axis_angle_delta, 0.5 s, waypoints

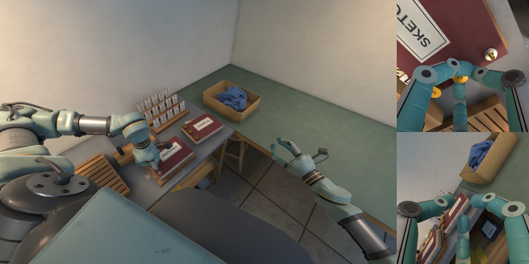R 587 -80 141, 64 77 -2, 7 -8 -99, 26, tips 0 -21 146, 18 10 146, -18 11 146. L 290 364 67, -1 -1 -100, -39 -92 1, 15, tips 0 14 144, 11 12 139, -11 -12 146. Base. Head 28 48. Camera 93 37 647, 59 31 -75, 46 -89 0

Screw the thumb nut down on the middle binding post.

right position: 0.0 0.0 0.0; gripper: 2.6; thumb: 0.0 -0.1 -0.1; index: 0.0 0.0 0.0; middle: 0.0 0.0 0.0
left position: 0.4 0.2 -0.1; rotation: 0.42 -0.88 -0.21 0.4; gripper: 4.0; thumb: 0.0 1.6 0.2; index: 1.8 -2.1 0.7; middle: -1.1 -0.4 0.0
base: 0.0 0.0 0.0
head: -0.1 0.0
